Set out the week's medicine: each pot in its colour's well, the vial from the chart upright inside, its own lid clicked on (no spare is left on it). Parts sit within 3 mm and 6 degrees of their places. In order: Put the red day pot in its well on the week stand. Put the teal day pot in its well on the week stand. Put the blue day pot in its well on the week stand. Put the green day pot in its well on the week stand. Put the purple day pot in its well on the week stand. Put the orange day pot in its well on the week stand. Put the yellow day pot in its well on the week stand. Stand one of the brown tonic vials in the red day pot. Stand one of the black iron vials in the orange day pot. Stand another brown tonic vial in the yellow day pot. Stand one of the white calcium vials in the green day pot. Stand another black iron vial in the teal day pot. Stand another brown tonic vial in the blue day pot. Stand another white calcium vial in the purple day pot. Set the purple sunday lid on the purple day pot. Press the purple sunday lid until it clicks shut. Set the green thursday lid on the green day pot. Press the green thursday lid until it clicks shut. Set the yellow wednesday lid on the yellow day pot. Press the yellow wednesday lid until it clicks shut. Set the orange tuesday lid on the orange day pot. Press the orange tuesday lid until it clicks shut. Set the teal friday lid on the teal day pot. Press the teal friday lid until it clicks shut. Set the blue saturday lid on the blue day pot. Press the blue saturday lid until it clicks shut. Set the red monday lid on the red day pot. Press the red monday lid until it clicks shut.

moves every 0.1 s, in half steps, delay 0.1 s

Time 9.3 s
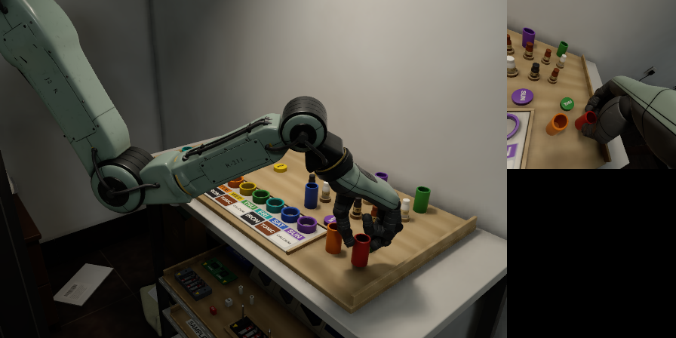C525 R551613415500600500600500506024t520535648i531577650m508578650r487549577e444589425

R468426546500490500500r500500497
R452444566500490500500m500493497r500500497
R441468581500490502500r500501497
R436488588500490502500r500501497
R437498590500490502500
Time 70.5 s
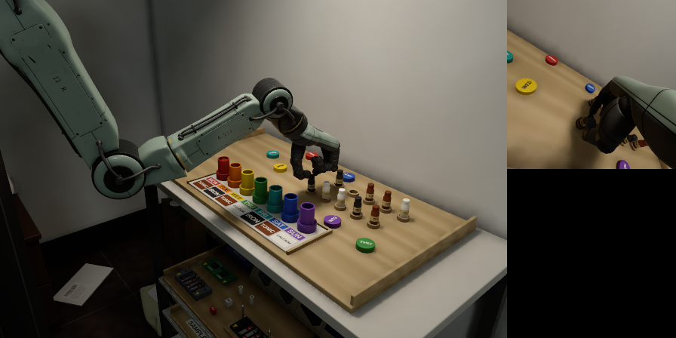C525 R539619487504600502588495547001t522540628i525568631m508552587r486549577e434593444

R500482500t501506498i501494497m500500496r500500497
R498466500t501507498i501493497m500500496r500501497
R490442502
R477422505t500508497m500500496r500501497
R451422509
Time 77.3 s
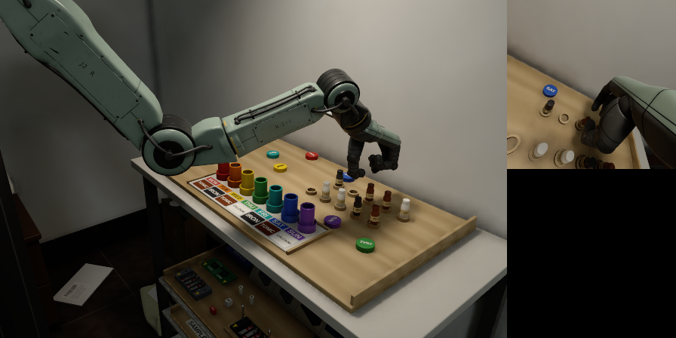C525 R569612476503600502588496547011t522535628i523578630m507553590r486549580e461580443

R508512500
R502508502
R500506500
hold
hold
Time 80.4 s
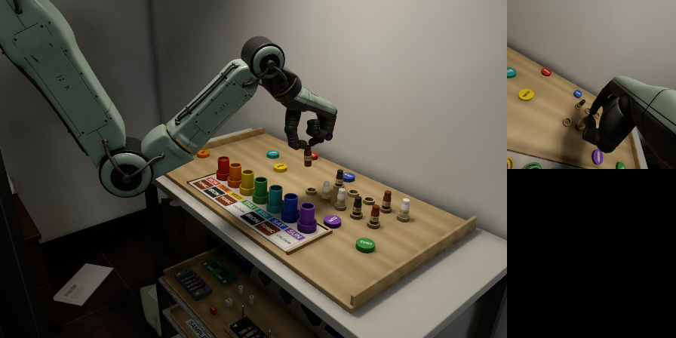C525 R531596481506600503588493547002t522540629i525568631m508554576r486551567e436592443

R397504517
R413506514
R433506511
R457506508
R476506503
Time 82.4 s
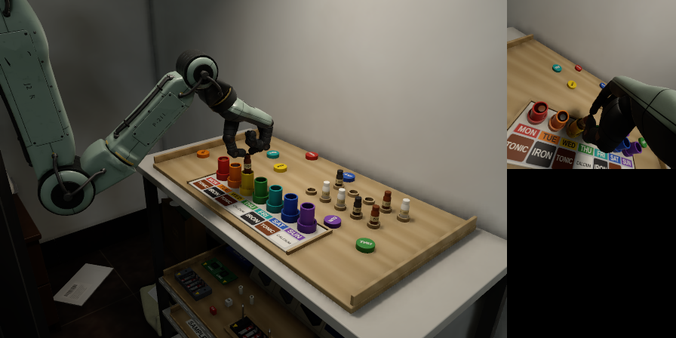C525 R499604486501600503588497547001t522540629i524568631m508553579r486550570e409599438

R498540500
R500530500
R500516500
hold
hold
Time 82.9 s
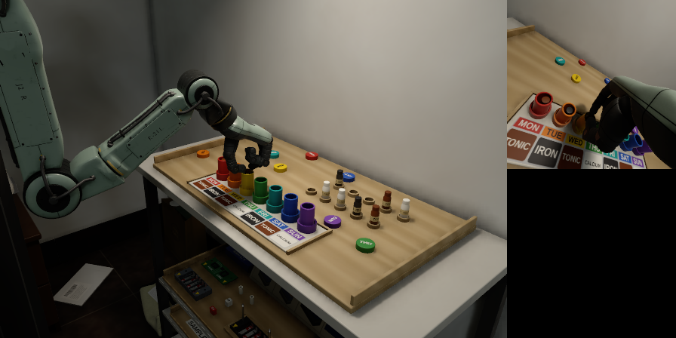C525 R499615486501600503588497547001t522540629i524568631m508553579r486550570e404599435

Rt500503499i500497499
Rt500501500i500499500
Rt500499500i500501500
hold
Rt500498500i500502500
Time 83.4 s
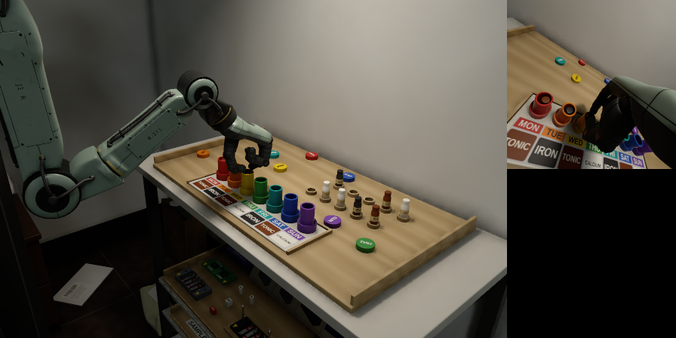C525 R499615486502600503588497547002t522540629i524568631m508553579r486550570e404599435

Rt500496500i499506500m500499505r500499504
Rt500493501i499509500m500500507r500499506
Rt500496500m500500507r500499506
Rt500499499m500500505r500499505
Rt500501499
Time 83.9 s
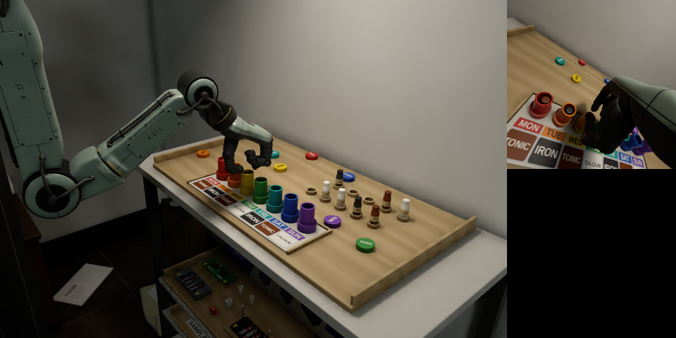C525 R499615486502600503588497547012t522534630i523577631m508553586r486549576e404599435

hold
Rm500500501r500500501
hold
R500498500
R500496500
R506488499499500496500
R516482498499500494500
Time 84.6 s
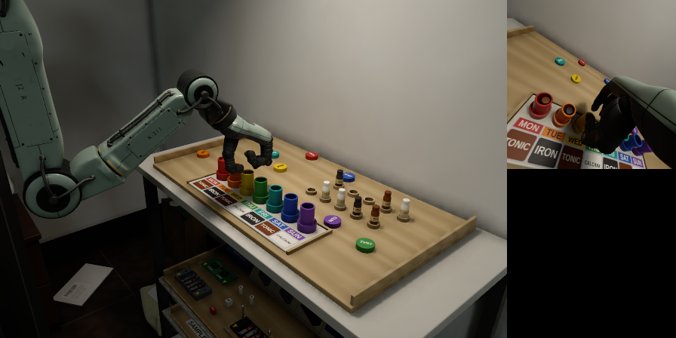C525 R499614486502600503588497547011t522535629i523578631m508552589r486548580e404599435

R541480493499500496500
R569484486
R587490484
R594494483
R596498480
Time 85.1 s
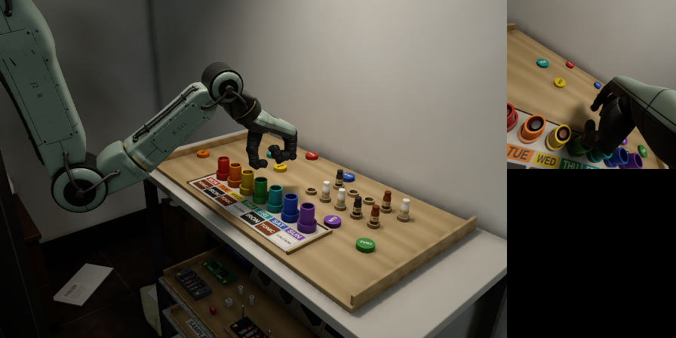C525 R513610484504600503588495547011t522535629i523578631m508552589r486548580e416598439

R596500480
R594506481
R588510482
R569514486
R545518492
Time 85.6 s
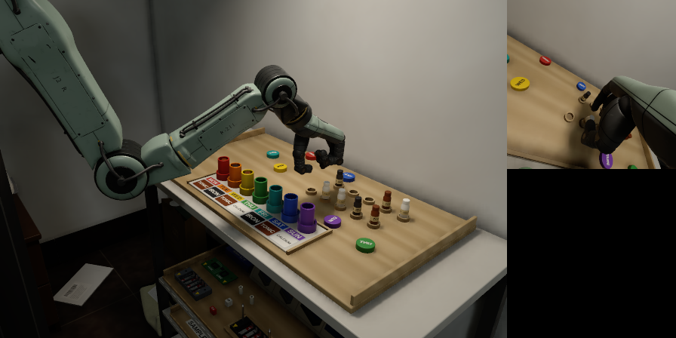C525 R541611479504600503588496547011t522535629i523578631m508552589r486548580e437592442

R524518497
R510514498
R504510499
hold
R500502500
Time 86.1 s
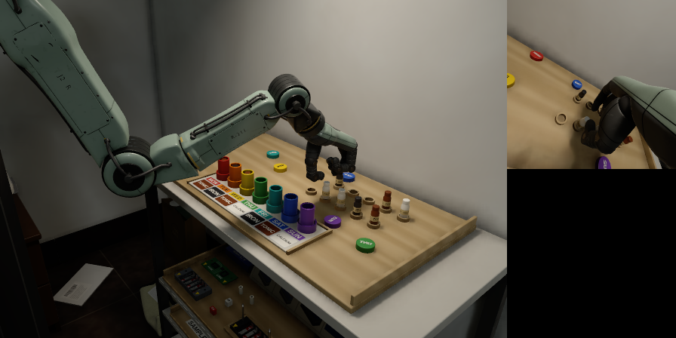C525 R546615478504600503588495547011t522535629i523578631m508552589r486548580e441591442

hold
hold
R500512500t500501500i500498499
R500522500t500505500i500494499
R498520500
R500510500i500495500
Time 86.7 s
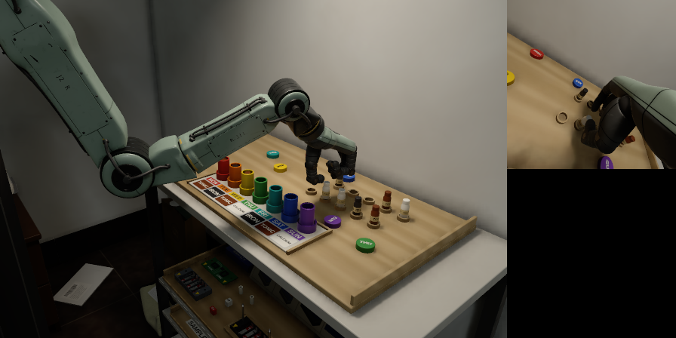C525 R546618478504600503588495547008t522536629i524576630m508552589r486548580e440591442

R500504500i500495500
Rt500501500
Rt500501500i501495500
Rt500504500i500495500
R500498500t500500499i500499500
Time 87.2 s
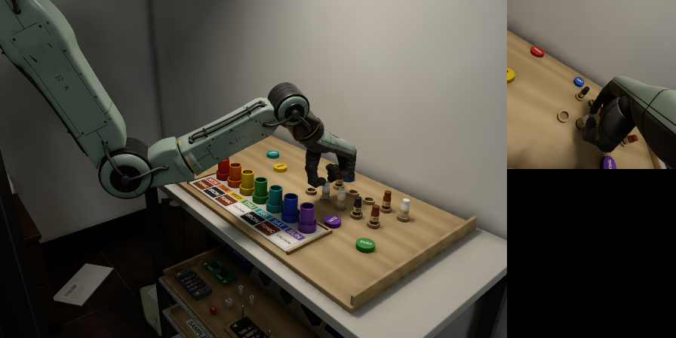C525 R546619478505600503588495547001t522540629i524568631m508552589r486548580e439591442

Rt501503498i501498498m500500499r500500499
R500498500t501504498i501497497m500500496r500500496
R500494500t501506498i501495497
R500484500m500500496r500500496
R500472500t501507497i501494497m500500496r500500497
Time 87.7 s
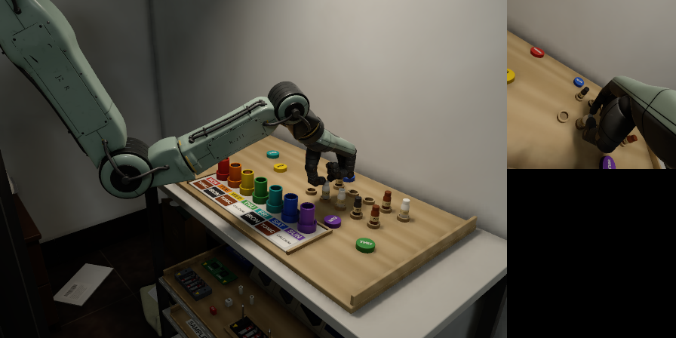C525 R546618478504600503588495547001t522540629i525568630m508553586r486548576e439591442

R496448499i501493497m500500496r500500497
R485428499t501508497m500500496r500501497
R465422498t500507497i501494497m500500496r500501497
R444432496t500508497i501493497m500500496r500501497
R423454495r500501497
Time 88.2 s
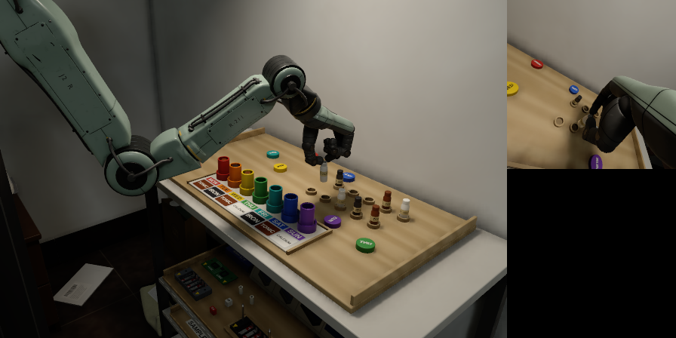C525 R542603477505600503588494547001t522541629i524568631m508553580r486549571e442590443

R408476494i501493496m500501498
R405492495r500501498
R410500494
R429506494
R450508497
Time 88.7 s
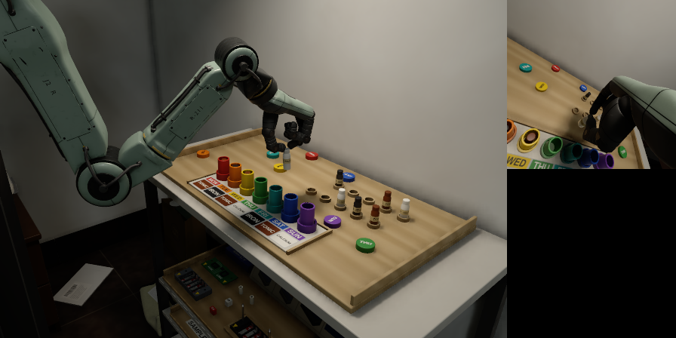C525 R519597475506600503588494547001t522541629i524568631m508554576r486551568e426596440

R469508499
R482506500
R490506500
R496504499
hold
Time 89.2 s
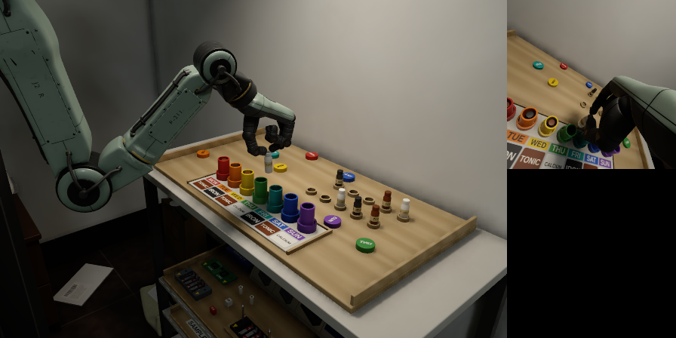C525 R511598475505600503588495547001t522541629i524568631m508554576r486551567e419597439

hold
R488506503498500502500
R477510505497500503500
R481514504497500503500
R490520502
